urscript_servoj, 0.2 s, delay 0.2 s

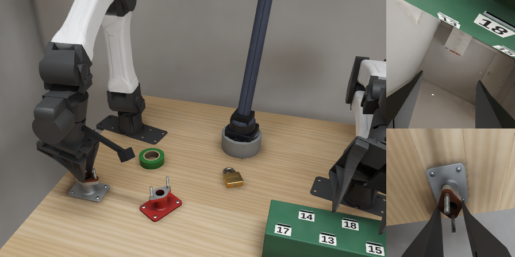R joints 15 0 118 63 106 93, 312 -237 54, 4 -27 -96, 98 21 -2, 31. L joints -11 -84 161 29 81 14, 265 301 135, 96 2 -29, -10 96 -27, 75. Camera 788 278 606, -74 -39 -55, -46 89 -1
servoj([0.2570, 0.0064, 2.0680, 1.0977, 1.8422, 1.6165]) # right
rq_move(150) # right
servoj([-0.1867, -1.4615, 2.8145, 0.5105, 1.4155, 0.2421]) # left
rq_move(0) # left

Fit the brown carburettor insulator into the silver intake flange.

rq_move(82) # right
